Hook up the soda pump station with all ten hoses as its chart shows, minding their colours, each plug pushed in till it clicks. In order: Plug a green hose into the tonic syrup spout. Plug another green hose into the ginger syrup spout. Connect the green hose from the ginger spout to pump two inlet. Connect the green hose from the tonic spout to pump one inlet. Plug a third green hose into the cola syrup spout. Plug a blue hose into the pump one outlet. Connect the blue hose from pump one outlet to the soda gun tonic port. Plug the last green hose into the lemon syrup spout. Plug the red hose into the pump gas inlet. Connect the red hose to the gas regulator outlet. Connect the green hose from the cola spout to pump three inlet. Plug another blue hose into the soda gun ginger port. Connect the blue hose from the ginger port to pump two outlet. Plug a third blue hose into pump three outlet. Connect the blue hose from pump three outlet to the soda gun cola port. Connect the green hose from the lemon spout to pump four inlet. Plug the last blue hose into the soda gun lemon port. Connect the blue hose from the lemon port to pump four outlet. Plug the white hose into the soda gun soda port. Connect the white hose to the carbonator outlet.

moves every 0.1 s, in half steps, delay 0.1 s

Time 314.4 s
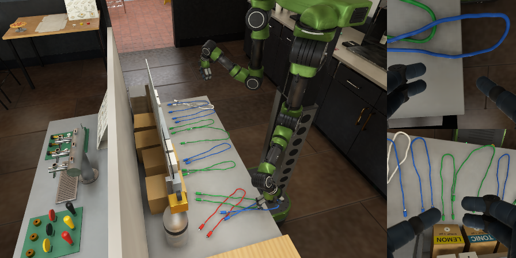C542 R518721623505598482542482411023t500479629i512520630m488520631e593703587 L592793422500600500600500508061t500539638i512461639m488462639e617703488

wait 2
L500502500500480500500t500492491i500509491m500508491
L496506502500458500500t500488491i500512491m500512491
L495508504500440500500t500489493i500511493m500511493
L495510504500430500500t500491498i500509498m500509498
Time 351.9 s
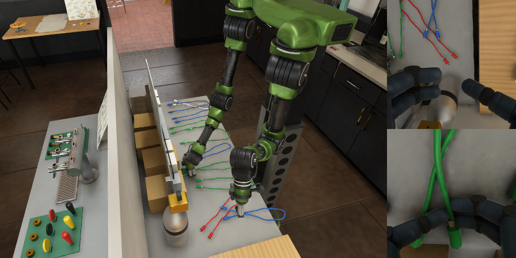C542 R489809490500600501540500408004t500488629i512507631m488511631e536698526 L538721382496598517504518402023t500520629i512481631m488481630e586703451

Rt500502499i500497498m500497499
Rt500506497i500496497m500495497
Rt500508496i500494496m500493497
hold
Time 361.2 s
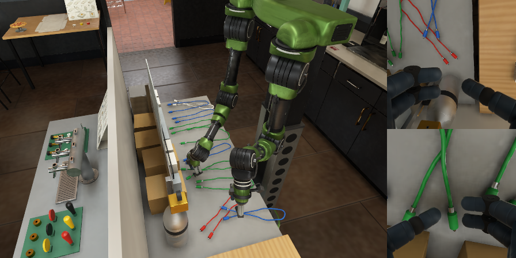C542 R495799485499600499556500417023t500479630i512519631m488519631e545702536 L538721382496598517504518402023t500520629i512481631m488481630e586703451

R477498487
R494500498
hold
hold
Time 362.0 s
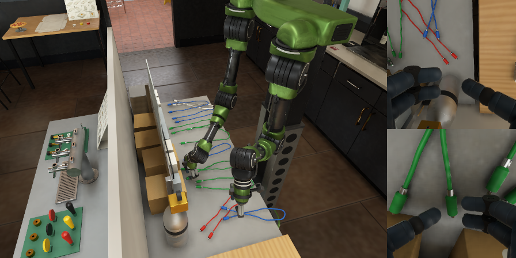C542 R489804482491599494559500419023t500479630i512519631m488519631e542700532 L538721382496598517504518402023t500520629i512481631m488481630e586703451

R500532503
R502528501
R502516501
hold
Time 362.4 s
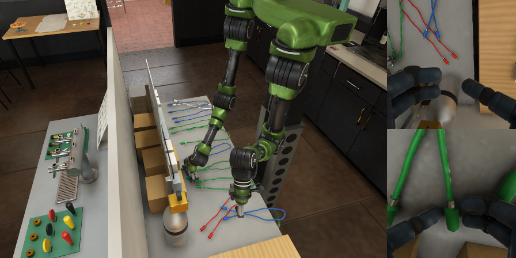C542 R489809482491599494559500419022t500480629i512519630m488519631e540699528 L538721382496598517504518402023t500520629i512481631m488481630e586703451

Rt500504500i500495500m500495500
hold
Rt500504501m500495500
R502504501t500504501i500496501m500495500
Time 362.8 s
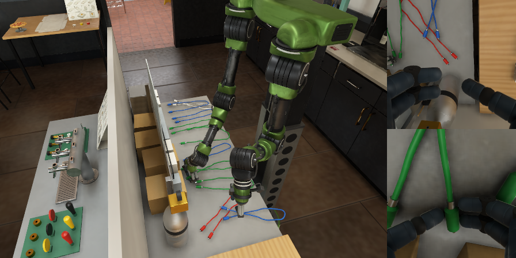C542 R489809482491599494559500419014t500484628i512515630m488515631e539699528 L538721382496598517504518402023t500520629i512481631m488481630e586703451

R502504501498500499500t500504501i500496501m500495500
Rt500498501i500496501m500500499
Rt500502499i500498499m500497498
Rt500510494i500494496m500491495
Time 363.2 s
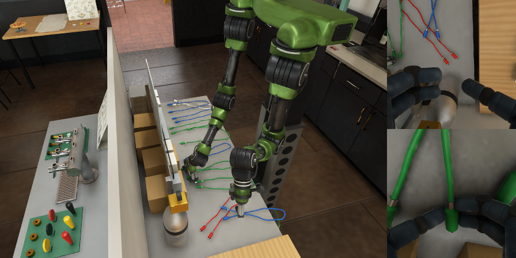C542 R489809482491599493559500419012t500485629i512512630m488514631e539699528 L538721382496598517504518402023t500520629i512481631m488481630e586703451

Rt500517489i500489493m500486492
Rt500517488i500488493m500485491
Ri500487493
hold
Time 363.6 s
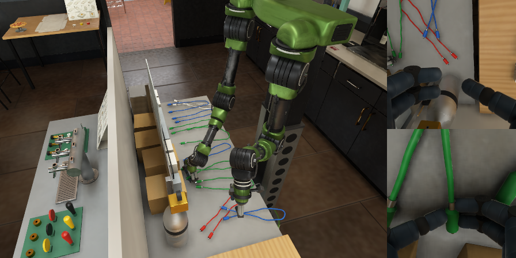C542 R489809481491599493559500419008t500488626i512511629m488513630e539699528 L538721382496598517504518402023t500520629i512481631m488481630e586703451

Rt500515490
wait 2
R502492504
R502482504
R506470505
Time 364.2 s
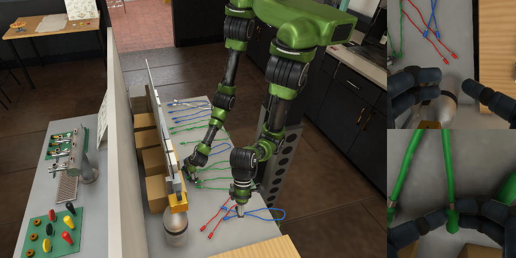C542 R489809482492599493559500419008t500488626i512511629m488513630e539699528 L538721382496598517504518402023t500520629i512481631m488481630e586703451

R515462514
R539452535500504500500
R560444556501508498500
R578442570501510498500
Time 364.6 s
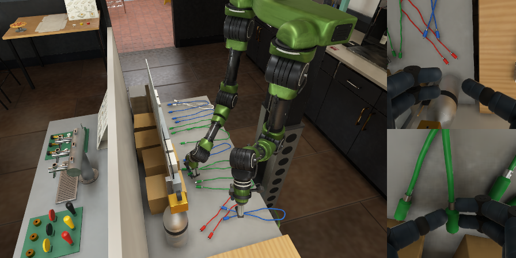C542 R494800487491599494557500418008t500488626i512511629m488513630e548703540 L538721382496598518504518402023t500520629i512481631m488481630e586703451

R579442578501512498500
R568446588500514500500
R551454597501514498500
R517472606501514498500
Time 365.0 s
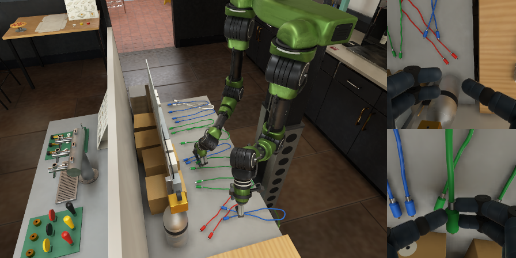C542 R506790502491599495550500414008t500488626i512511629m488513630e559703560 L538721382496598517504518402023t500520629i512481631m488481630e586703451

R481490609501514498500
R448506607501514498500
R430516600500512500500
R422522594502512501500
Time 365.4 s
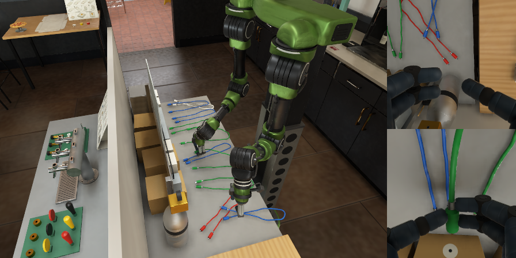C542 R501790518492600495544499410008t500488626i512511629m488513630e565702565 L538721382496598517504518402023t500520629i512481631m488481630e586703451

R419524592502510501500
R418524591503510500500
R416522592502510501500
R416524592502512501500
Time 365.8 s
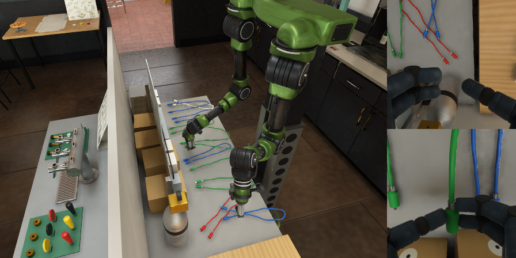C542 R484795537493600496537499407008t500488626i512511629m488513630e565703557 L538721382496598517504518402023t500520629i512481631m488481630e586703451

R415524584502512501500
R422520559
R434516530
R447512507
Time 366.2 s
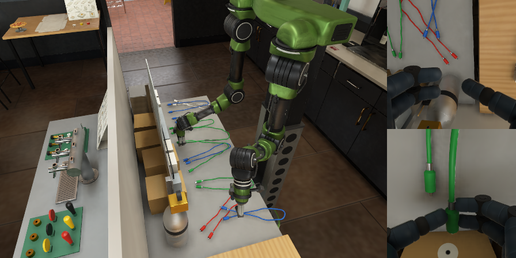C542 R470799548493600496532499405008t500488626i512511629m488513630e554703552 L538721382496598517504518402023t500520629i512481631m488481630e586703451

R460508497
R476504495
hold
hold
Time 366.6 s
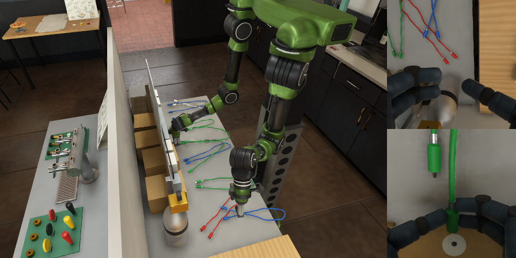C542 R464800547493600497532499405008t500488626i512511629m488513630e548703550 L538721382496598517504518402023t500520629i512481631m488481630e586703451

hold
R491500498501500498500
R482498494504500495500
R478498493
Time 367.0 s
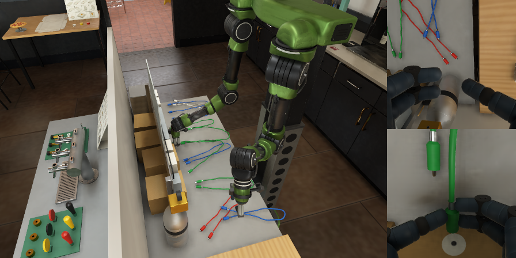C542 R463800547494600498532500405008t500488626i512511629m488513630e546703550 L538721382496598517504518402023t500520629i512481631m488481630e586703451

R479498494502500497500
R481498495
R476496495
R470496492
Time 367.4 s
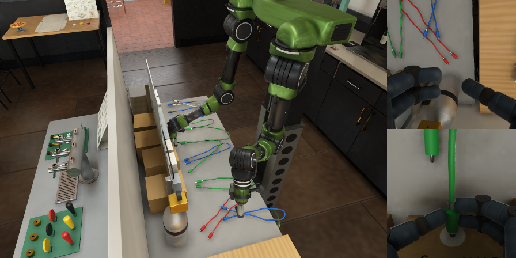C542 R459800545495600499532501405008t500488626i512511629m488513630e541702548 L538721382496598517504518402023t500520629i512481631m488481630e586703451

R466496492
R468496493
hold
hold
